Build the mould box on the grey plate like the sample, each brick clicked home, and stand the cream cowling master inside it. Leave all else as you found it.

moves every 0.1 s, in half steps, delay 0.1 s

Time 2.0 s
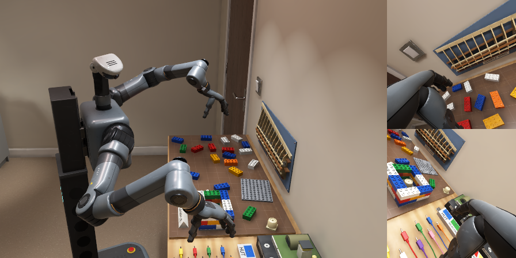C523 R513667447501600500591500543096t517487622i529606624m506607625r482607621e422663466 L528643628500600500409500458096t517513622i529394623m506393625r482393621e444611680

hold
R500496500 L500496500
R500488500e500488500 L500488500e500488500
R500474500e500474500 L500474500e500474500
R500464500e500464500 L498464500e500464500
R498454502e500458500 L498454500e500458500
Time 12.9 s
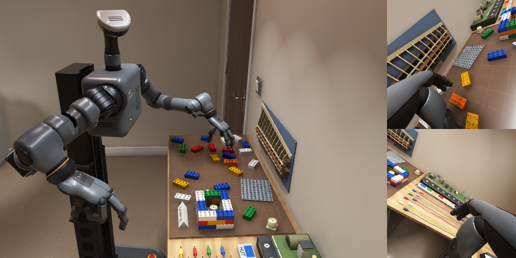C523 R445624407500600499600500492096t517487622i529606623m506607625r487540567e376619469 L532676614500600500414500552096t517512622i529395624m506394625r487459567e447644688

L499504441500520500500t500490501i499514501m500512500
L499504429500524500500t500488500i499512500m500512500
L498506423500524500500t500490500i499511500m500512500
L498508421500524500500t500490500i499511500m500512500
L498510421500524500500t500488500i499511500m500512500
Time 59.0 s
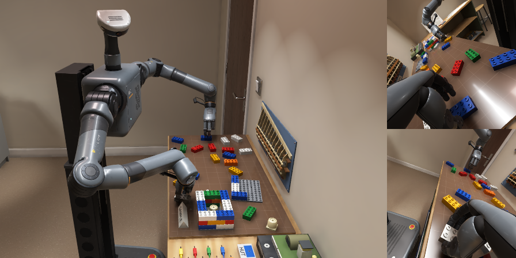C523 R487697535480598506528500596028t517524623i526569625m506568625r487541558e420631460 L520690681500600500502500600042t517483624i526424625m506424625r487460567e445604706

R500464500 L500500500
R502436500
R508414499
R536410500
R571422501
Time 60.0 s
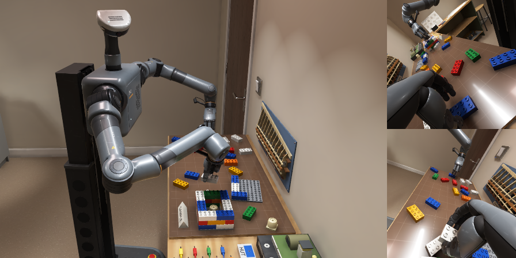C523 R521673535479598506528500596028t517524623i526569625m506569625r487541558e449631467 L520690681500600500502500600042t517483624i526424625m506424625r487460567e445604706

R615528500500494498500
R617536500500488498500
R613540500500484498500
R597540501498484498500
R581538501498484498500
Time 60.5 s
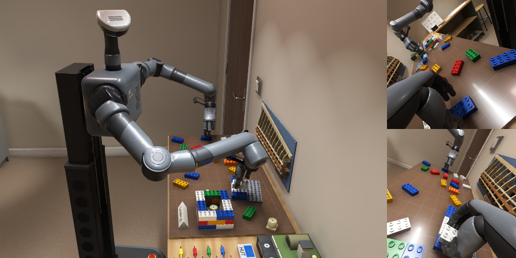C523 R549681536478598505518499598028t517524623i526569625m506569625r487541558e470631483 L520690681500600500502500600042t517483624i526424625m506424625r487460567e445604706

R563532500498486498500
R545526499498490498500
R525518498
hold
R500502498500500498500
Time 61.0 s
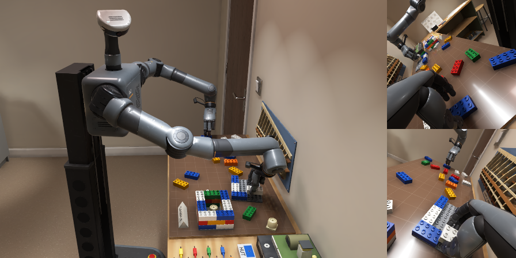C523 R562688536478598502509500600028t517524623i526569625m506569625r487541558e487623506 L520691681500600500502500600042t517483624i526424625m506424625r487460567e445604706

Rt501507499r500501500
hold
R505506497 L498504500
R509514495500498500500 L496508501500502502500
R509520497 L494510501
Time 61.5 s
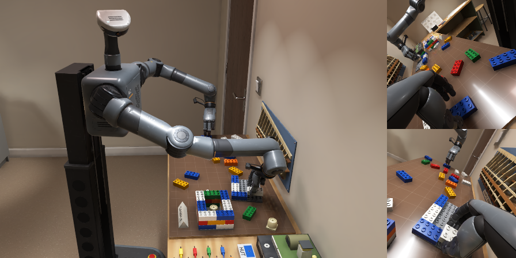C523 R562689536479598502509500600028t517524623i526569625m506569625r487542558e488622507 L519691681500600500502500600042t517483624i526424625m506424625r487460567e445604706

R502522500e521474560 L494510501
R495520503e507494530 L494516501
R493516503e500502512 L498522500
R496512499e502494514 L501524496500502500500
R498508500e501496508 L501520496t500499500i500502500m500501500
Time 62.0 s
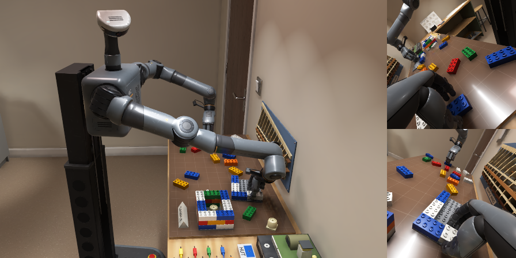C523 R562694536479598502508499600028t517524623i526569625m506569625r487542558e492618518 L518695681499600500503500600042t517483624i526424625m506424625r487460567e445606706

Re497504495 L502514500t500494500i499507500m500506500
R498502498e494510487 Lt500488500i499512500m500512500
R499502496 L500504500t500488500i499507500m500511500
R499504494t501506499 Lt500499500i500504500m500505500
Rt500503500i500498500m500498500e499498504 L500504500t501497499i500504499m500501499
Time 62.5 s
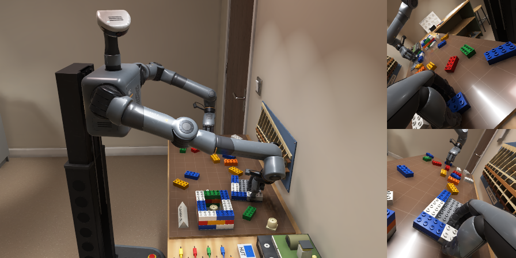C523 R562694536479598502508500600028t517525623i526569625m506569625r487542558e491619517 L518698681499600500504500600028t516477624i525432626m506432626r487460567e446609705

R500504500t500499500i500499500m500499500 Lt501493498i500505498m500502498r500500497
R500502502i500501500m500501500 L500504502t501492498
R500500500t500498500i500502500m500502500e499502496 Lr500500497
R502490498t500498500i500503500m500503500e489514470 L502502500r500500497
R502478500t500497500i500504500m500504500e482524450 Lr500500497
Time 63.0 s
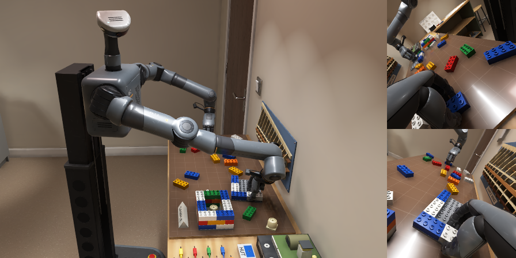C523 R562694536479598502508500600032t517522624i526571625m506571625r487542558e491620515 L518699681499600500504500600027t517476623i525432625m506432624r487460563e446610705

R500470500t500495500i500504500m500506500r500499503e481520452
R500470500i500503500m500504500r500499505e486510463 Lr500500497
R505478505499500496500i500502500r500499506
R508488513498500489500r500499505
R511496522499500484500r500499504 Lr500499499
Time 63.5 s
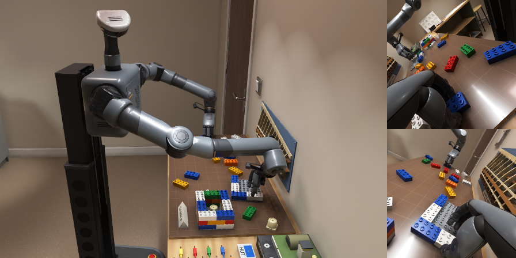C523 R563687537483599501508500600041t517518624i526576625m506576625r487541564e487624505 L518699681499600500504500600028t517476623i525432625m506432624r487460559e446610705

R514500525499500480500
R514502527499500480500r500500501
R513506522499500482500 Lr500498499
R508512515500500488500
R503518509
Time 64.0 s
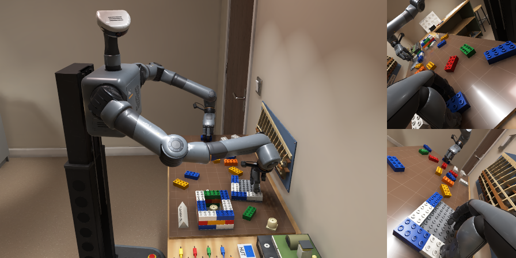C523 R566688543499600500508500600042t517518624i526576625m506576625r487540566e483628501 L518698681499600500504500600028t517476623i525432625m506432624r487458558e446610705

R501526504500500498500
R500528500
R499532496
R499540494t499501500
R501540496 L504502499
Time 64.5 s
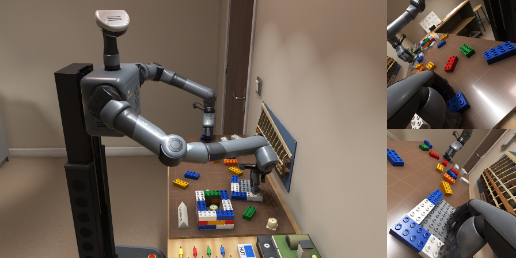C523 R567691543501600499508501600042t517517623i526576625m506576625r487540566e483629503 L518698681500600500504500600028t517476623i525432625m506432624r486457558e446610705

R499538496 L504502499
Rt498501501
hold
hold
hold
Rt498501501 L509502497
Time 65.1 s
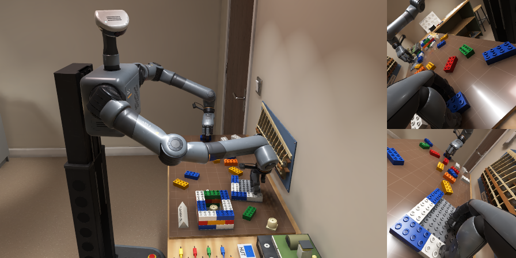C523 R567691543501600498508502600043t518517623i526576625m506576625r487540566e484629504 L518698681500600500504500600028t517476623i525432625m506432624r486457558e446610705

L511504496
Rt497502501 L513504496
R499538494 L513504496
Rt497502501
hold
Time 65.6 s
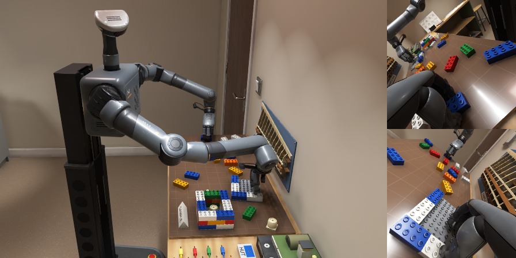C523 R567691544501600497508503600042t517517624i526576625m506576625r487540566e484629504 L518698681500600500504500600028t517476623i525432625m506432624r486457558e447611705

Rt497502501
R499528494506502501500 L507500495500498500500
R499494492506510501500 L505488493500492500500
R499462484508522501500 L501474482500486502500
R488442464506536501500 L492468450500478500500
R467444440502548500500t502499499 L487470417500472500500e485452508
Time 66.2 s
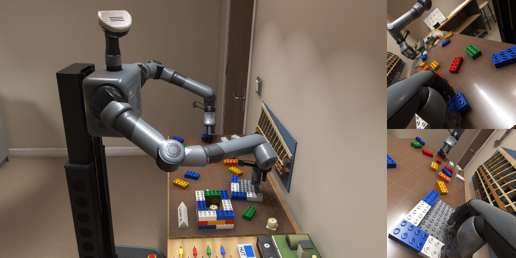C523 R567686541500600499520501598041t514519625i526576625m506576625r487540566e480631498 L519695678499600500496500600028t517476623i525432625m506432624r486457558e445607706

R452458418500554498500 L497476394500468500500e500468502
R450472407502558498500 L513482383498466500500e508486499
R453488403502558500500 L527490381498466500500
R456496404500556502500 L533492384500466500500
R457500412500556502500 L535494384498466500500
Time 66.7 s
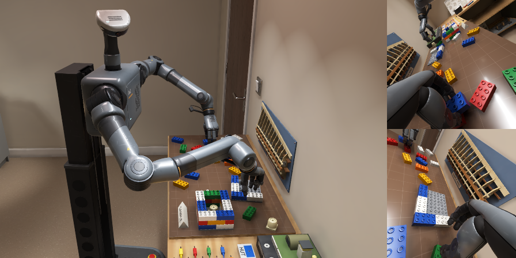C523 R555678518500600500567500575042t516518624i526576625m506576625r487540566e457634474 L522690649499600500466499594028t517476623i525432625m506432624r486457558e445601706

R459502425500550500500 L535494382498466498500
R470506447500536500500 L537494382498466498500
R483508467500522500500 L541494383498466498500
R494506485500510502500 L544498386500464500500
L548500386500464500500
